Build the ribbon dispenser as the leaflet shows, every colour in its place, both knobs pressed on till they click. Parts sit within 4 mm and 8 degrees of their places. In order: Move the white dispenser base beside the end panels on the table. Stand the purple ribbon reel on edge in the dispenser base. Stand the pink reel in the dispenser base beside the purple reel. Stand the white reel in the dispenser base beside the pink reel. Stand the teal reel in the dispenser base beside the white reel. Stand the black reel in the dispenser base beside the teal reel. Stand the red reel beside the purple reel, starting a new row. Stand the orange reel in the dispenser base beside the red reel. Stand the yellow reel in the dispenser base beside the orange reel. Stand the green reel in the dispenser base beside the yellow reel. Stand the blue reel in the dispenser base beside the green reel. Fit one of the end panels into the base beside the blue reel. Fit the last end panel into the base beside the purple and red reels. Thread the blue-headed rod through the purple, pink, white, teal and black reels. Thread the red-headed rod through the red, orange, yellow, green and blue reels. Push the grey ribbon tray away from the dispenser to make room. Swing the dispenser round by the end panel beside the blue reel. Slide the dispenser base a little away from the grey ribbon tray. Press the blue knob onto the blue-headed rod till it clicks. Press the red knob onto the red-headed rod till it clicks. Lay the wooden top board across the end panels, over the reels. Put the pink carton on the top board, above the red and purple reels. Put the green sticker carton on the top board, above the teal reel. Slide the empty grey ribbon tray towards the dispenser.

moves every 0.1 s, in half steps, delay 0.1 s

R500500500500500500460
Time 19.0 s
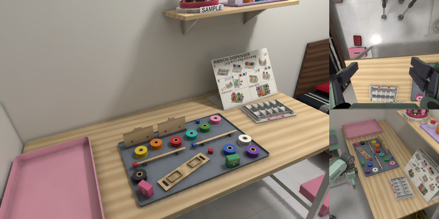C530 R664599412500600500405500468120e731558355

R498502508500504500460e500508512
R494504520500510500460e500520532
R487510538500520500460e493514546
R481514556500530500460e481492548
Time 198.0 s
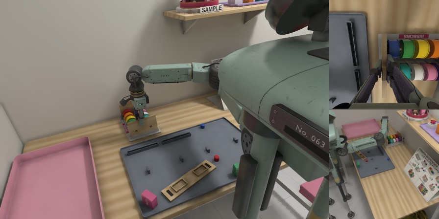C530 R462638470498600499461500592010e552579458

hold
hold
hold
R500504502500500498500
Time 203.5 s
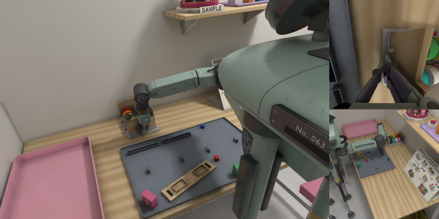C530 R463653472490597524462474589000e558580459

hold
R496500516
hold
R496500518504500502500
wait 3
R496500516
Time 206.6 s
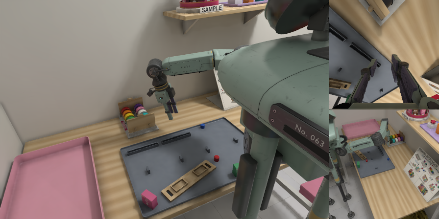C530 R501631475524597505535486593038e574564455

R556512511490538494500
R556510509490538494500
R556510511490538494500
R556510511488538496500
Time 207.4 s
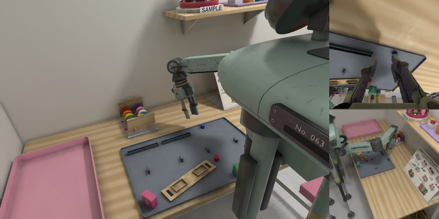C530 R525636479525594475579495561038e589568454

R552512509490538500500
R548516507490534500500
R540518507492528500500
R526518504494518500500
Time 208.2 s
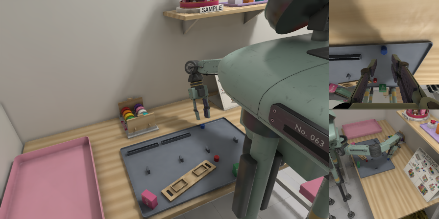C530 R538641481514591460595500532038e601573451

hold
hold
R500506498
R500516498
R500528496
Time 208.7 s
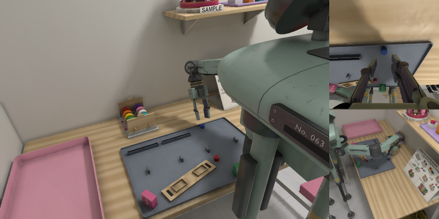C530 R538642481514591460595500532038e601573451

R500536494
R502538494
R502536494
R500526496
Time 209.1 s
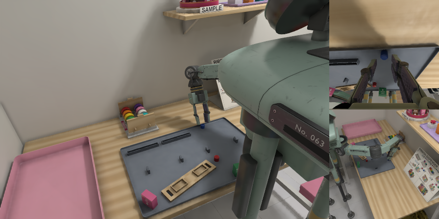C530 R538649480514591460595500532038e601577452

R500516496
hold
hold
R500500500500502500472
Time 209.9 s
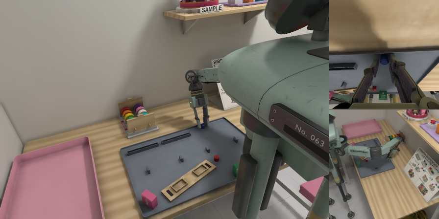C530 R538653479514591460595500532024e602579452

hold
hold
hold
hold
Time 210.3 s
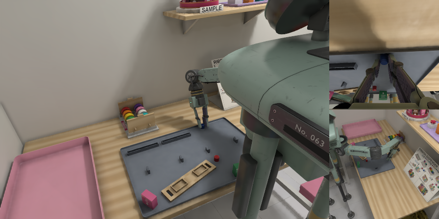C530 R538653479514591460595500532021e602579452

hold
R500488500
R500476500
R502458492500498500500
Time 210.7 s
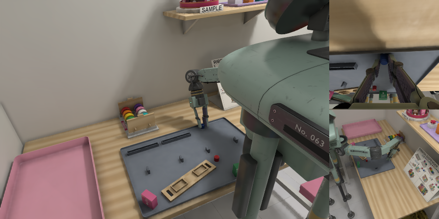C530 R538652479514591460595500532021e602578452

R506448482
R513452456
R517468432
R521486414
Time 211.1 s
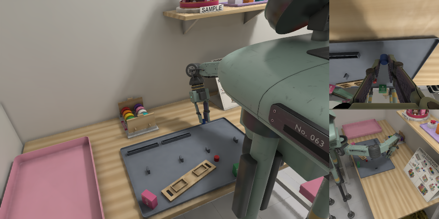C530 R540643475514591460595500533021e605572449

R521498412
R517504430
R513504454
R506502476
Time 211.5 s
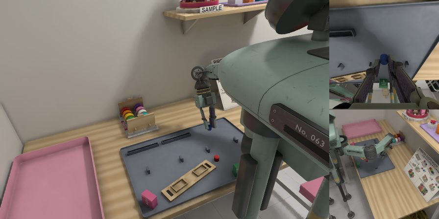C530 R544641458514591461595500533021e614568442

hold
hold
hold
B500498500
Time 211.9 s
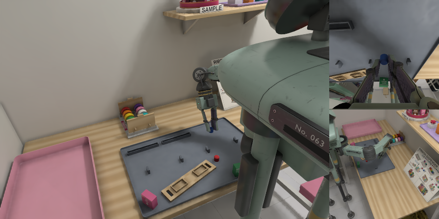C530 R545641455514591460595500532021e616568441

B501495501
B502490503
R500500500 B504485504
B506480506
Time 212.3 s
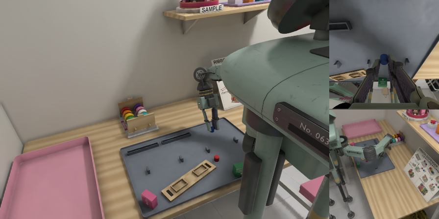C530 R546641456514591460594500533021e617568442

B507475507
B508470508
B509467509
B510464510
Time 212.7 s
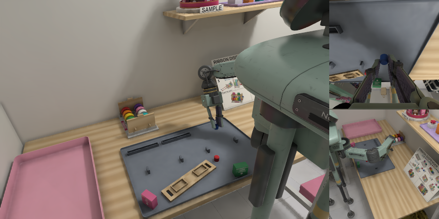C530 R553641462515591460594500535021e623568448

B511462511
B511459511
B511457512
B512455513
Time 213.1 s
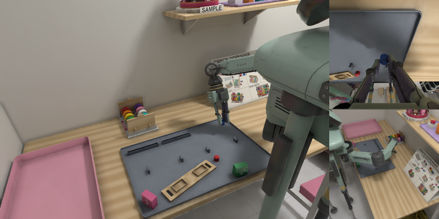C530 R562641470516591461593500538021e633568459

B512457512
B512457512
B512458512
B512459512
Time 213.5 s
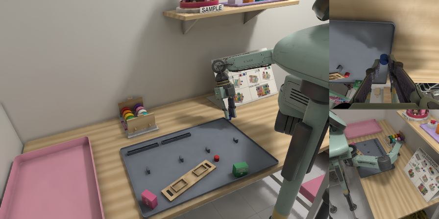C530 R573641480518591461591500541021e644568471

B511461511
B510463510
B509467509
B508471508
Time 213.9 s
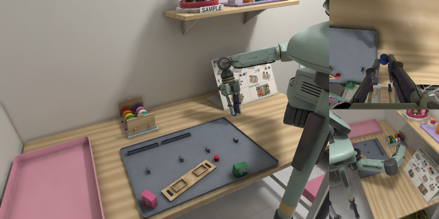C530 R582641489519591462590500544021e653568483

B506476507
B505480506
B504485504
B503490503
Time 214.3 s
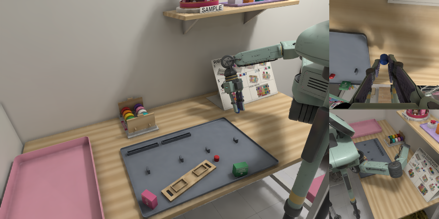C530 R587641495520591462589500546021e659568490

hold
hold
hold
R486498496504500502500
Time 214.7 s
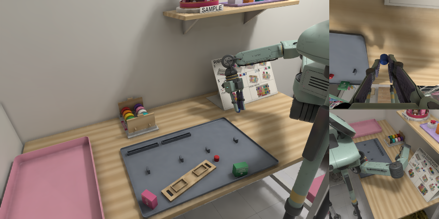C530 R588641496520591462589500546021e660568492

R470496492512500506500
R442494485522500510500e486502508
R422492481528502514500e476514516
R408494477532502516500e466500516
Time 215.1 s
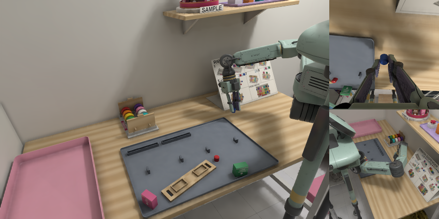C530 R579640493515595473589499546021e658567493

R404494477534502518500e456500517
R402496475536502518500e450506521
R402496475536502520500e438492517
R400498475536502518500e428498521
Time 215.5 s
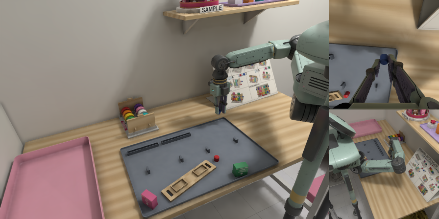C530 R559639488502600497589499545021e649568497

R402498477536502518500e418508521
R400502477536502518500e406498515
R400502475536500518500e398500511
R402504475536500518500e392514509
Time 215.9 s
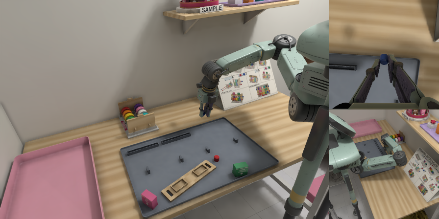C530 R538639483490597522590499543021e631567500

R400506475538502519500e380506498
R400508477538502519500
R400506477538502517500
R402508477538502517500
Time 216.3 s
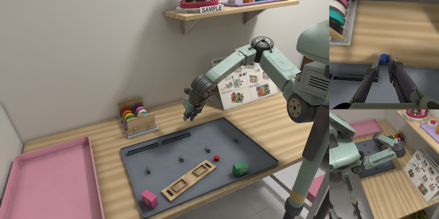C530 R517640477478586547591500542021e606568500

R402510477538502519500
R404512477538502519500
R400514475538502517500
R402516475538502515500
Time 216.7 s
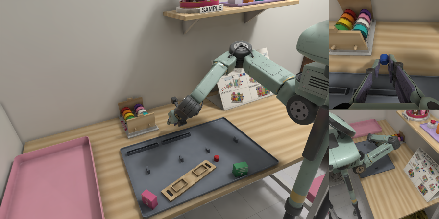C530 R497642472470567567591500541021e580569491

R406520477538500515500e391520419
R424522485530500514500
R440522493524500510500
R464522504514500506500
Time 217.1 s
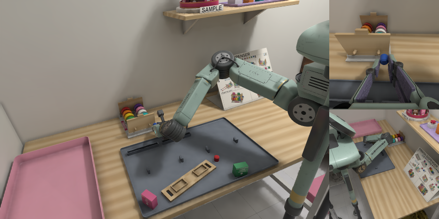C530 R479647467464547581592500540021e558574475

R484518508506500502500
hold
hold
hold
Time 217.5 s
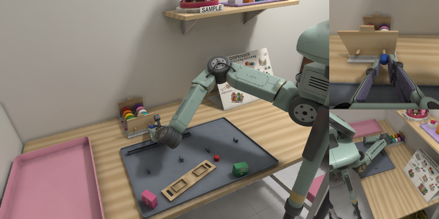C530 R475650468464542583592500540021e553579472

R500500502
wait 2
R500500498498500498500
R500500498494500498500
R500500498492498498500
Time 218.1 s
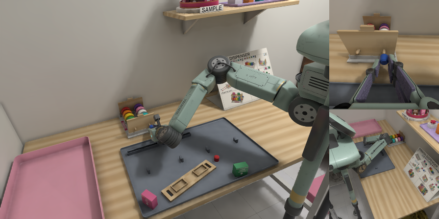C530 R475650468464544582592500540021e554578472

R500498498492498498500
R498498496
hold
R500502500
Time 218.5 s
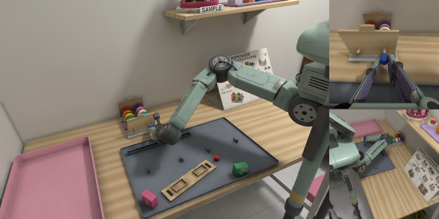C530 R475649467464548580591500541021e555578473

hold
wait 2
R500500502
R498500504
R496500510500500498500
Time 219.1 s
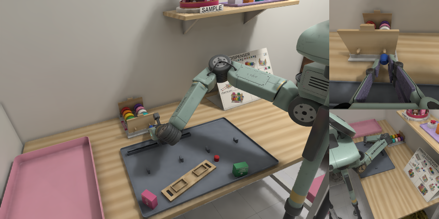C530 R475649467464548580591500541021e555578473

R496500514
R496500514
R496500512
R496500510
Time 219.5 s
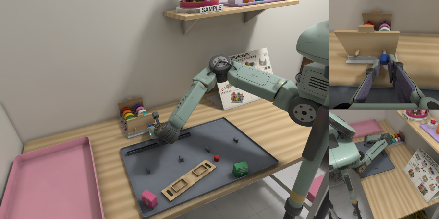C530 R474649470464548580591500541021e555578474

R498500506
hold
hold
R500500500
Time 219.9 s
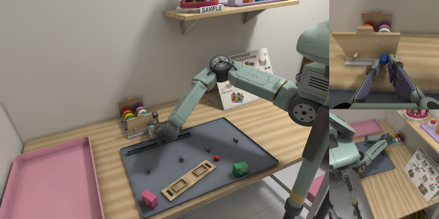C530 R474649471464548580591500541021e556578474

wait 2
R498500502
R498500506
R496500510
R494500514
R494500516
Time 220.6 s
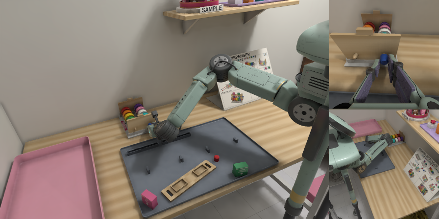C530 R473649473464548580591499541021e556578475

R494500514
R494500514
hold
hold
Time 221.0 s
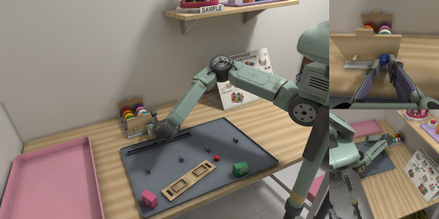C530 R472649474464548580591500541021e556578475

R498500510
R500500506
R502500500
R504502494
R506502490
R506500488
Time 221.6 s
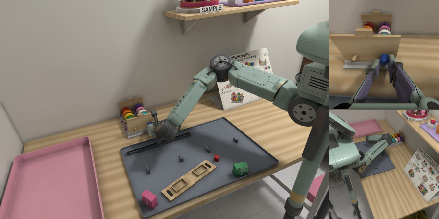C530 R473649474464548580591500541021e556578475

R504500490
R502500490498500500500
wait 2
R502500492
R502500494
R500500496
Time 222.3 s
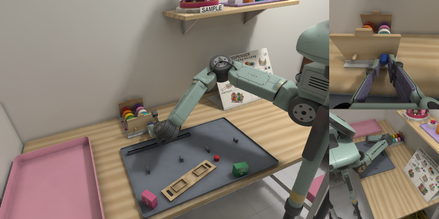C530 R473650473464548580591500541021e556578475

R498500500
R498500502
R498500502500498500511
hold
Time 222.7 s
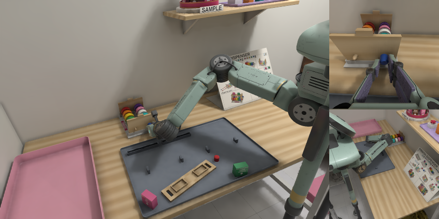C530 R473650473464548580591500541021e556578475

hold
hold
hold
hold
R504498492
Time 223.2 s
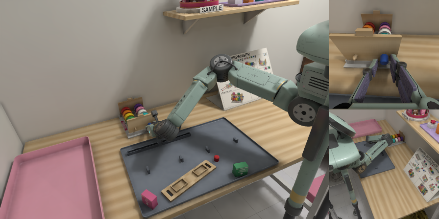C530 R473650473464548580591500541032e557578475

R508498484
R514490470498500498500e496486492
R521482462494498498506
R531474458488494494500
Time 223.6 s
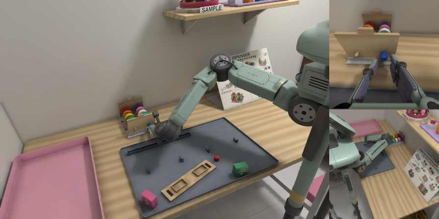C530 R475648469464549579591500542032e556577475

R539474461482492490500
R545478463474488488500
R551480463470484484500
R552484465470484482500
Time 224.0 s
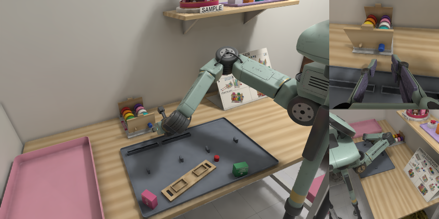C530 R483643461462562568587500548038e562571479

R555486463468484480500e557498543
R553488463468484480500e553522545
R552488465470484480500e549522539
R553490463472484480500
